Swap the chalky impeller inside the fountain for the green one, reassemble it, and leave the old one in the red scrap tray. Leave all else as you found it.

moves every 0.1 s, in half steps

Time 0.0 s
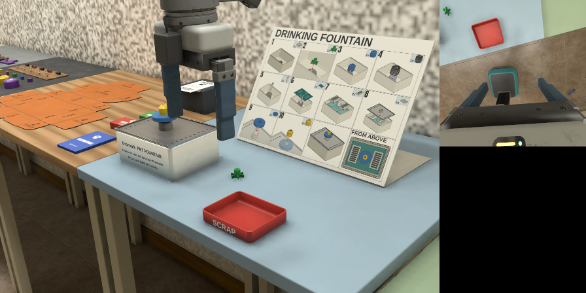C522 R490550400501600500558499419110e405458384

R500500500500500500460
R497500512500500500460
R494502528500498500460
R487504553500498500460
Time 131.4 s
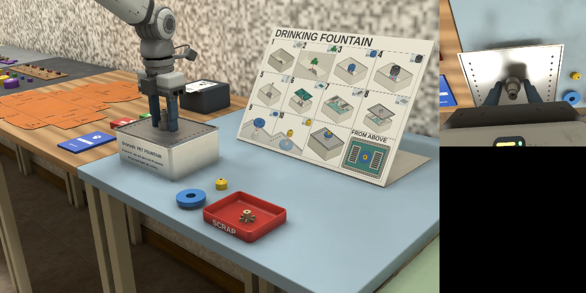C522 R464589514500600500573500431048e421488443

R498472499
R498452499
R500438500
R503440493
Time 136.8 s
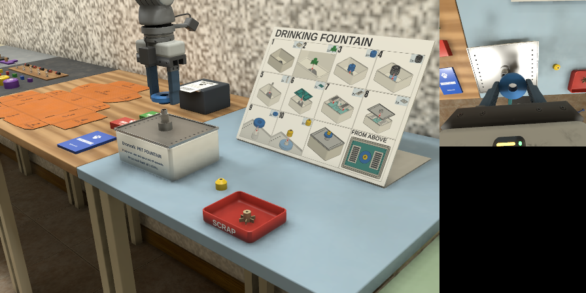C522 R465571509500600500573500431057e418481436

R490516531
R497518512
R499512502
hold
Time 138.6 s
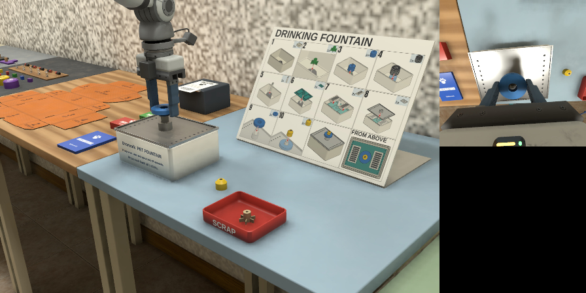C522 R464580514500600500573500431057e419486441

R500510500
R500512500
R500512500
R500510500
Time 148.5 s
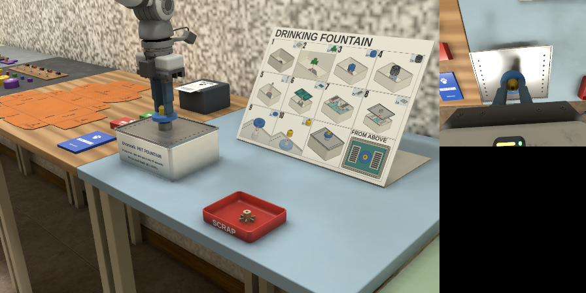C522 R464579514500600500573500431023e419485441

R500494500
hold
hold
hold
hold
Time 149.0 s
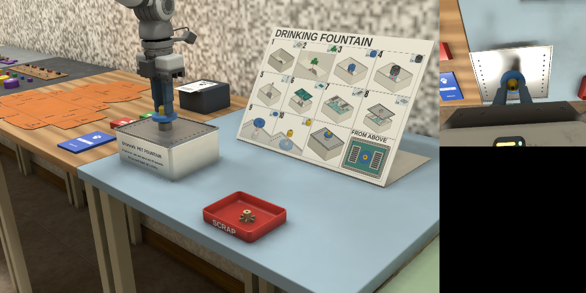C522 R464579514500600500573500431023e419485441

hold
R500498500
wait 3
R500500500500500500500
hold
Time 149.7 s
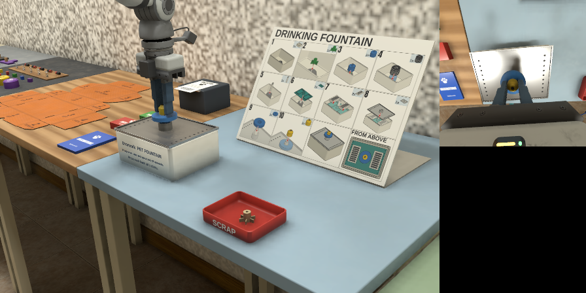C522 R464579514500600501573501431023e419485441

hold
hold
R500500500500500500500
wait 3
R500500500500500500517
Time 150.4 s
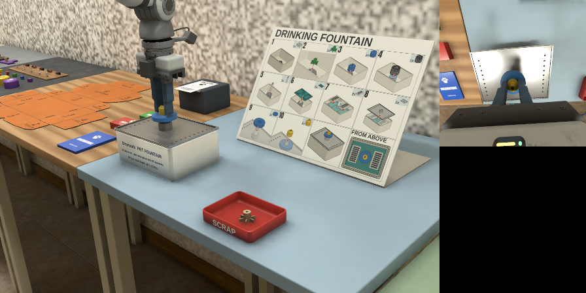C522 R464579514499600501573501431023e419485440

hold
hold
hold
R500496500
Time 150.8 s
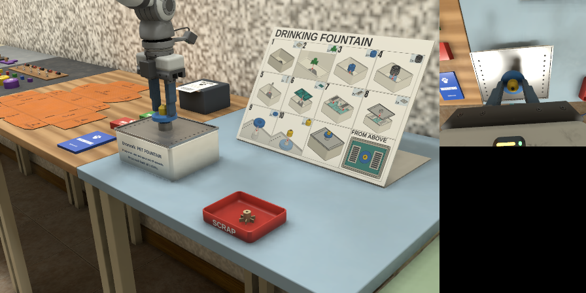C522 R464579514499600501573501431040e419485440

R500480500498500499500
R499458497
R493432490
R489414480500500500540
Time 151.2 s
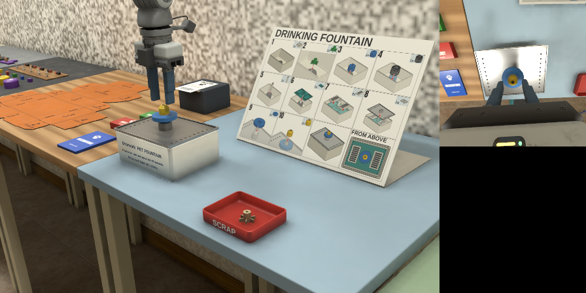C522 R463571513500600500573500431040e418482438

R483416470500500500540
R477432463498500499540
R481454469498500499540
R487472481500500500540
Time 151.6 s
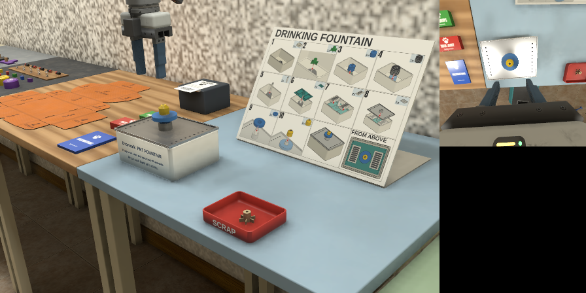C522 R460556507500600500573500431057e413474430

R495488491499500502540
R499496497499500502540
hold
hold
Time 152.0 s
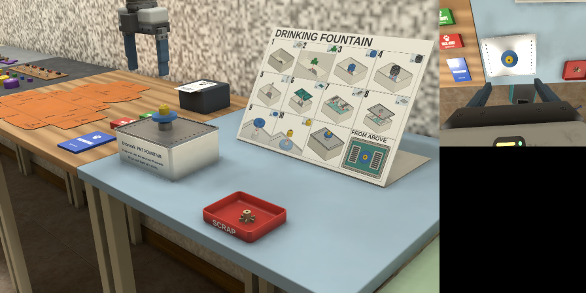C522 R459554505500600500573500431098e412473429

hold
hold
hold
hold
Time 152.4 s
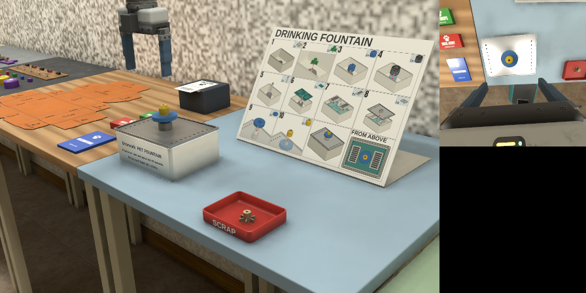C522 R459554505500600500573500431110e412473429

hold
hold
hold
hold
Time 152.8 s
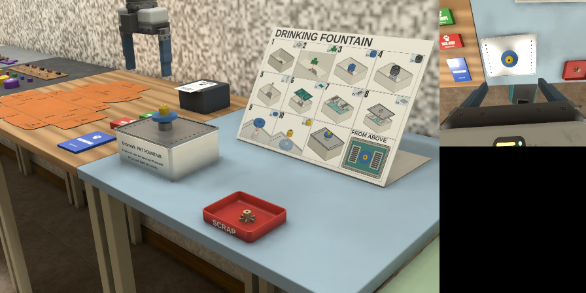C522 R459554505500600500573500431110e412473429

hold
hold
hold
hold
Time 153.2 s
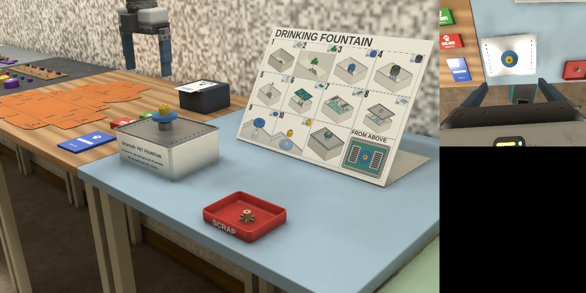C522 R459554505500600500573500431110e412473429

done
